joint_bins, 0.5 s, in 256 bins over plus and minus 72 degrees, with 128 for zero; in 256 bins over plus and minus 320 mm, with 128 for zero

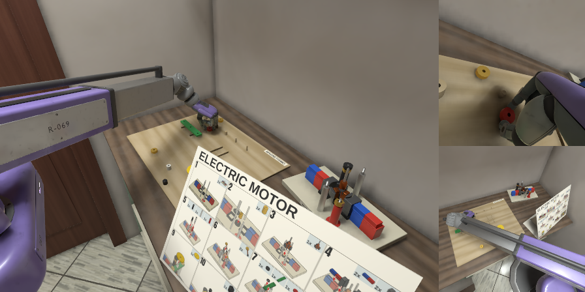R joints -40 77 279 -38 -70 85, 720 427 26, 0 0 -100, 82 -57 0, 5, tips 16 30 121, 16 65 122, 6 34 83, -8 30 75, -17 31 66. Torso joints 696. Base. Camera 282 -422 584, 41 72 -57, 86 -51 -3

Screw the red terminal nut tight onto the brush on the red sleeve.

128 131 126 129 126 126 0 128 128 128 128 128 128 128 127 126 128 127 126 128 128 125 128 128 128 128
